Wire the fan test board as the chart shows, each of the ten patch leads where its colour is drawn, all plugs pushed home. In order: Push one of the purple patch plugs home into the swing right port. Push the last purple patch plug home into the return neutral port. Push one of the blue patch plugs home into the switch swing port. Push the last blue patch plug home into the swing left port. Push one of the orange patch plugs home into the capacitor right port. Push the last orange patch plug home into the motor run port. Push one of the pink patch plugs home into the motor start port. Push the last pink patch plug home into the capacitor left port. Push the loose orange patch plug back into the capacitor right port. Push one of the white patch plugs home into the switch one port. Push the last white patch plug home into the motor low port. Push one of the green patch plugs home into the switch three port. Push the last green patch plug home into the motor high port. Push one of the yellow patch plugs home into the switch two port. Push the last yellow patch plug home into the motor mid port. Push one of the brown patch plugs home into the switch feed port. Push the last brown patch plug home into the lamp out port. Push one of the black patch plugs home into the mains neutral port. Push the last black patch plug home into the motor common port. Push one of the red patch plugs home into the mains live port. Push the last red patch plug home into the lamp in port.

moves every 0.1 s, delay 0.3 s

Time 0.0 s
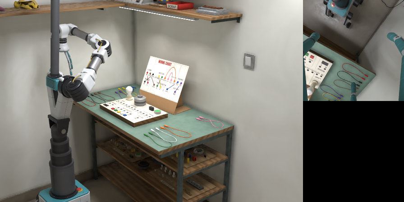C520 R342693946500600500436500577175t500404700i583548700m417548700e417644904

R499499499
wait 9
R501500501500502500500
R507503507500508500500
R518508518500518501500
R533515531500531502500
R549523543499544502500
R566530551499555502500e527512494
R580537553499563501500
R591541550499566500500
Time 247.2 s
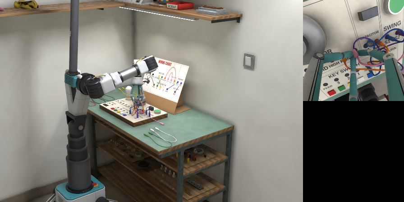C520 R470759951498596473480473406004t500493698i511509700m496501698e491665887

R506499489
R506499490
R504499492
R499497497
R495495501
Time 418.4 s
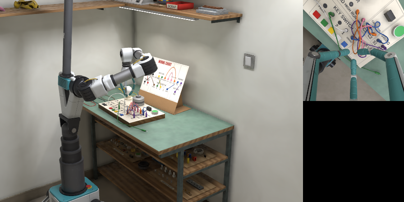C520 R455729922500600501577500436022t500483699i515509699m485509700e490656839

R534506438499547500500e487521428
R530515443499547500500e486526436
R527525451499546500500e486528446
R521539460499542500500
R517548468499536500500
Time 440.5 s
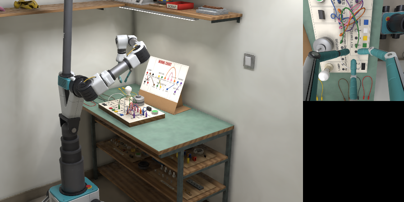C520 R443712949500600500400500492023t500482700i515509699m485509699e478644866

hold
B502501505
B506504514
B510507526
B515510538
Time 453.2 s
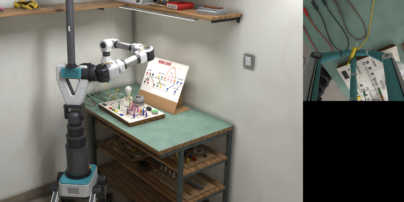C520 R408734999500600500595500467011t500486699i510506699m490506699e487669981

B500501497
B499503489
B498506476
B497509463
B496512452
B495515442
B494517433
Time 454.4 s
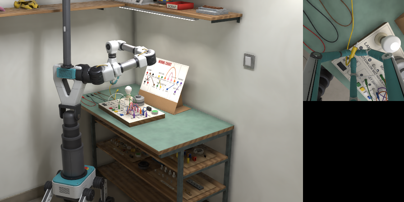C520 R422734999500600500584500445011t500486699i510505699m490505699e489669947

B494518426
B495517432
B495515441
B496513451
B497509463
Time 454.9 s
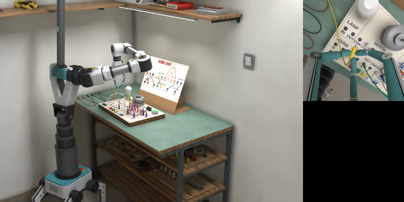C520 R433734981500600500565500424011t500486699i510506699m490505699e481669907

B498506475
B499503488
hold
hold
hold
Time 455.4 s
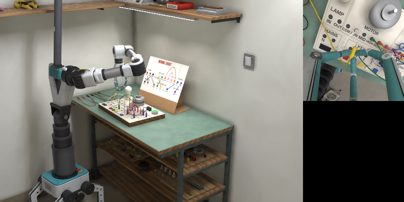C520 R437734966500600500552501414011t500486699i510506699m490505699e471669887

hold
hold
R493499503500504499500
R488499504500509499500
R480500506501518499500
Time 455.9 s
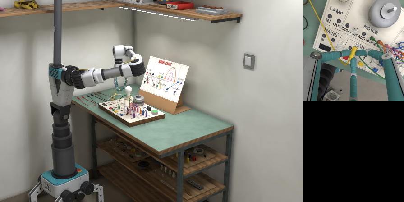C520 R436734966500600500551500414011t500486699i510506699m490505699e471669887

R474501508502527499500
R465502510503539498500
R460503511504548497500e496485520
R459507510505555497500e495482521
R461513507506558498500t500511497i498494498m506492497e494483520
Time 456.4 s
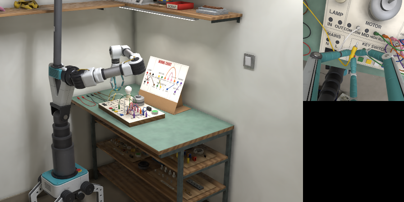C520 R430735968501600502531501405011t500486699i510505699m490506699e471668890

R467520501506557499500t500512496i496493497m507491496
R472527494506554500500t500511496
R478535486506546500500
R482540481505537499500
R486540479504526499500i497494498e504513496
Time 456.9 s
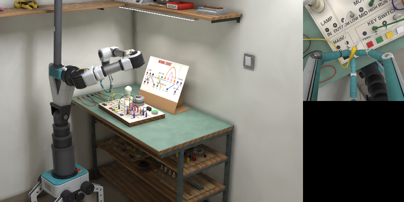C520 R416740971508600506453509412010t500487699i509505698m491505699e468660902

R488536480502517500500t500508498i500496500m504494498e505513493
R490528484e505513491
R492520488
R495511494t500510497i499496499m503493498
hold
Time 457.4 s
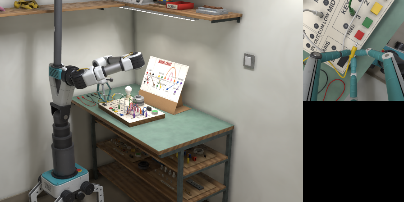C520 R410756963511599508419514442011t500486699i510505699m491506699e469663906

hold
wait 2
R498499503500500499500
R497499505 B499497500
R496499508 B497494501
R495499510500500500500 B496490501
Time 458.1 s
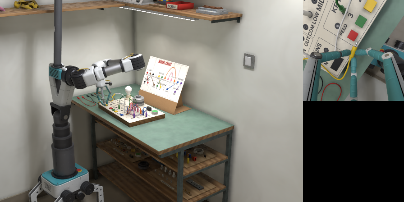C520 R409760960511599508419513443011t500486699i510505699m491506699e469665906

R494498512 B495489501
R494498512t500509497i498496498 B494487502
R495499513 B494486502
R495499513 B494487502
R496500512500501500500 B495489501
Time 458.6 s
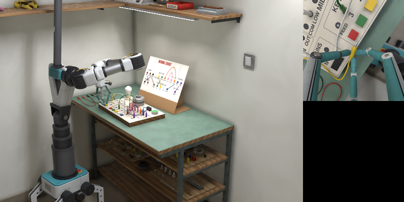C520 R409760960512599507419514444011t500486699i510505699m491506699e470665906

R495499510 B496491501
R495499508 B498494501
hold
hold
hold
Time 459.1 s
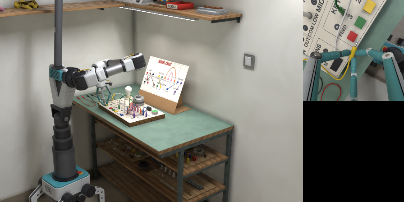C520 R409760959511599508419514444011t500486699i510505698m491506699e471665906

R498499501
hold
hold
R498505500498506498500
R496510500496511496500t500507498i500497500m501495499
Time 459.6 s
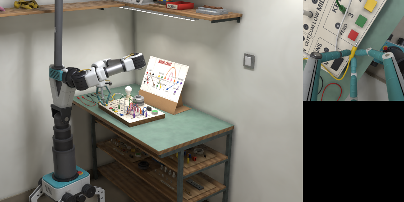C520 R409760960512599507419514444011t500486699i510505698m491506699e471665907

R495514501495514494500t500505498i501499500m500496499
R496514502493512493500
R495510503489509490500i500498500
R495506505484506487500t500505499i500499500m501496499
R494504507479505483500t500504499m501497499
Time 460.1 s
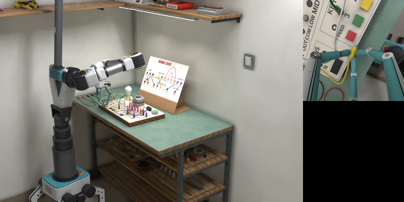C520 R409763960515599503414515451012t500486699i511505699m490506699e469666914

R494505507476505481500i501500500m500497500
R494505507475506480500t500504499
R494505507474506480500m499498500e447512563
R494506506474506480500i499499500e440508559
R495506506475505480500e441511552
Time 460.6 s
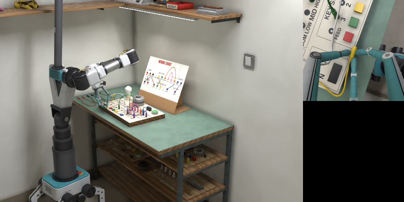C520 R408766960534591478413522456013t500486699i511506699m490506698e456666939

R496505505479505483500t500502500i497499499m501499500e451516540
R497504504484504487500
R499501502491502492500
hold
R499499500
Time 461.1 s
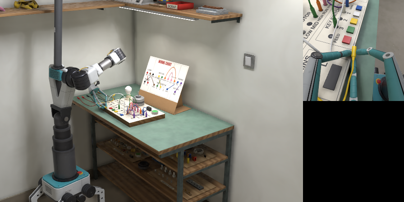C520 R408767961554563444417530454012t500488699i512507699m490506699e432671963

hold
hold
hold
hold
R500500499
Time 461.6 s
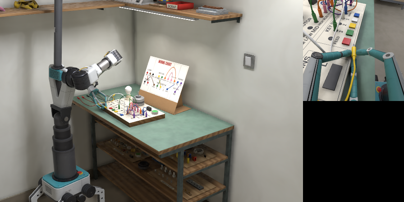C520 R408767961557555438418532453012t500489699i512507699m490507699e427674967

hold
hold
R500498499t500505498i494496498m505496498
R500495498500500501500t500509497i488493496m510493496
R500489496500499505500t500510497i486492495m512492495
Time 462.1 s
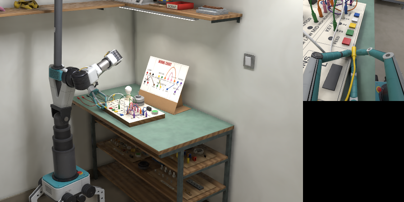C520 R408767961557555439418532453012t500489699i512507699m490507699e427674967

R502483494499498510500t500509497
R505475489499495517500t500509497i487491495e527470474
R508469485499493525500t500510496i486490494m512493495
R512463480500490533500t500512496i484489493m514492494e552461442
R517462476500487539500t500513495i482488492m516491493e566473424
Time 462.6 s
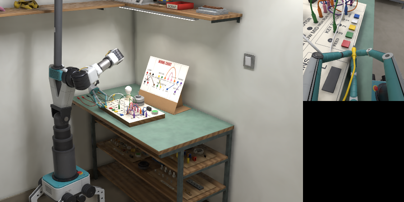C520 R408763960554559439417526451008t500490698i510507699m492505698e430672964

R523462473501485542500t500514495i482487491
R527466471503483544500
R532471471505482543500
R536476473507481543500
R540482479510480542500
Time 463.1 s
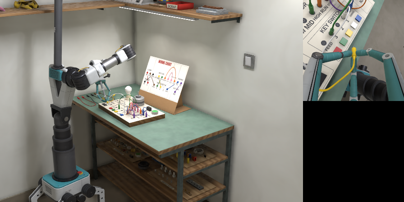C520 R414750951527580447424483437007t500491698i510506699m493505698e453658939

R543487486512480541500
R546493495514480539500
R547498502515480537500
R544507507515482532500i482486491
R539515509514485527500e503529479
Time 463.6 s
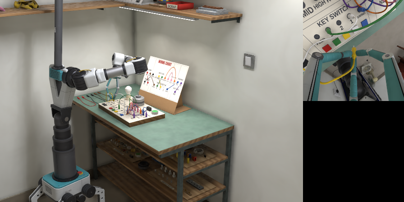C520 R428742943484590460466457416007t500491698i510506699m493505698e475669894

R530522508511490520500i481488491m517490492e502524490
R521524506508493513500e501518495
R511523504505496507500
R504520502
R500513500
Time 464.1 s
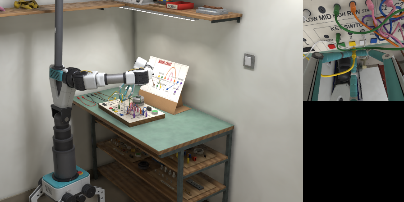C520 R444748946452583471505469405007t500491698i510507699m493504698e477685878

R499506500
hold
hold
hold
hold
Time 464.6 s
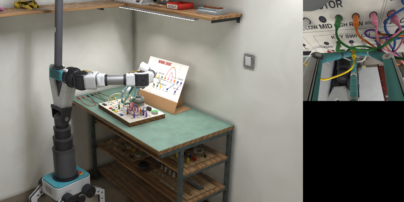C520 R445753947450582472507471404007t500491698i510507699m493504698e477687878

hold
hold
R498498501
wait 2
R496499500501500497500
R493500499503500494500
R489502499506500490500
R487503498508500487500
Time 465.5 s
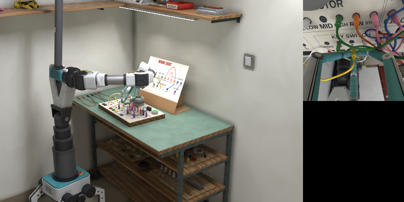C520 R445753947450582472507471404007t500491698i510507699m493504698e477687878

R488503499508500487500
R490502500507500489500
hold
R496500500
hold
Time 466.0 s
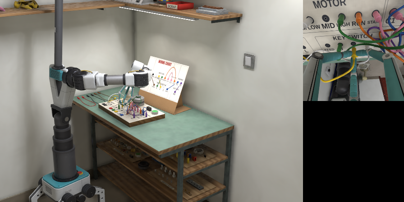C520 R442755947464591480503480402007t500491698i510507699m493504698e477685874

hold
hold
hold
hold
R498501500
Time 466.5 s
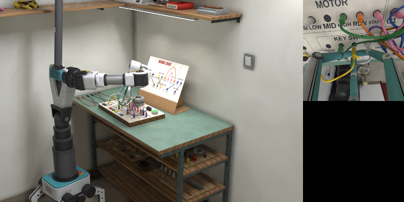C520 R442756947467593482502482402007t500491698i510507699m493504698e477685872

R497503499
R497506498
R497507498
R497507499
R497506500
R498504500
R498503500
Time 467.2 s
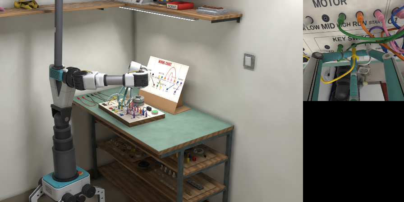C520 R441758947467593482502482402007t500491698i510507699m493504698e477685872

hold
hold
hold
R499502500500500499500
R499503500501500497500
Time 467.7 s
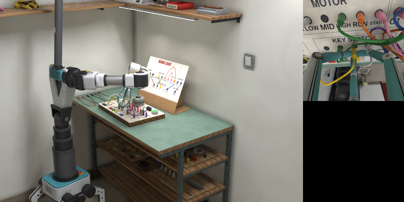C520 R441760947467593482502482402007t500491698i509507698m493504698e477686872

R497504499503500494500
R496504498505500490500
R496502497506500489500
R496502498506500489500e498494488
Re498494493
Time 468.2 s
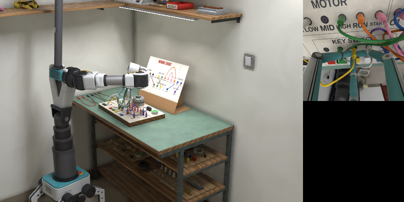C520 R441761947471594484502484401006t500491698i509507698m493504698e477686871

hold
R499501500
hold
hold
Rt500512495i484488493m515492494
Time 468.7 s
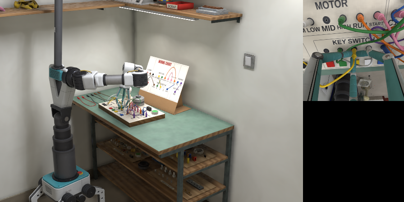C520 R441761947481598490500490401006t500491698i508508698m493503697e476683868

R499499499500500498500t500505498i492492497m507497498
R498495498503500494500t500497501i501497500m498502501
R497491497506500489500t500495502i504499501m495504502
R496487497508500486500t500495502m495504502
R496486498508500486500i503500501
R497490499505500490500t500498500i501501500
R498494500
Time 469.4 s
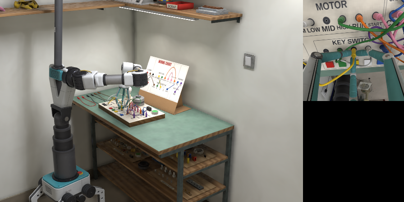C520 R441760946487599493500492400011t500487699i511507699m491505698e476682867

hold
Rt500504500i498499500m503499500
Rt500506500i496498500m505498500
Rt500506500i496498500m505497500
Rt500506500i496498500m505497500
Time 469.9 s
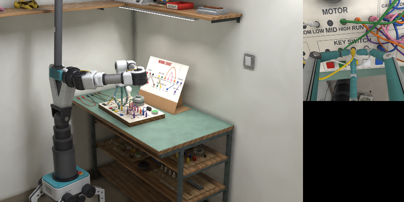C520 R441757946500600500499500400017t500484700i513507699m487507700e475680865

Rt500506500i496498500m505497500
Rt500501500i496498501m505497500
Rt500504498i497498499m504498498
Rt500509497i491494496m510494496
R499500500t500512496i488493494m513493494
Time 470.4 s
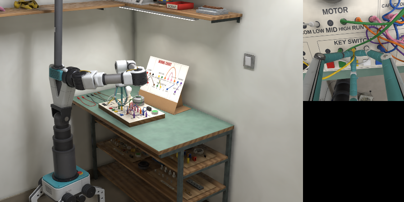C520 R441757946500600500499500400004t500492700i508505700m493504700e475680865

R499501500
R499503499i489493495
R499507499
R499511499
R499514499
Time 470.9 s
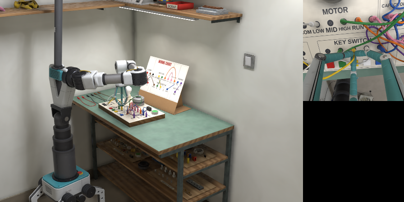C520 R441757946500600500499500400001t500494700i507505700m494503700e475680865

R500516499
R500514499
R500514499
R501513499
R501513498
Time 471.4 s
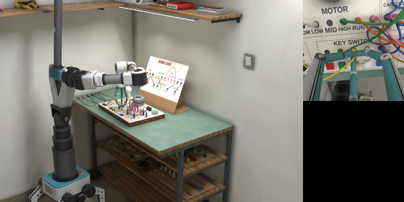C520 R441759946500600500499500400001t500494700i507505699m495503699e475681865

hold
hold
R501510498
R501507498m511494497
R501501498t500506498i493496498m506497498
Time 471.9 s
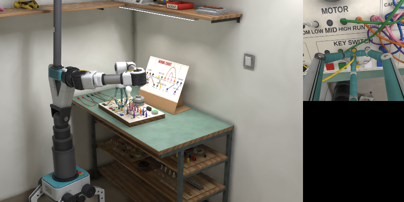C520 R441759946500600501499501400001t500493700i508505698m495502698e475681864

R500496498t500496499i501500500m497502500
R500492498t500490500i507504501m491506501
R499487499t500490500i508505501m490507501
R498479500i506504501
R498472500t500498500i502501500m498502500
